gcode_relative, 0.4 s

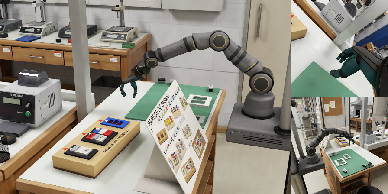R 656 105 101, 1 -1 -100, 100 -4 1, 36, tips 13 15 105, 18 64 105, 4 64 105. Base. Camera 19 1709 793, 30 -88 -38, -95 -32 0

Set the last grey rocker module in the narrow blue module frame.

G91 G1 X-24.0 Y-109.4 Z-8.3 A0.2 B0.1 C6.3 S36.9
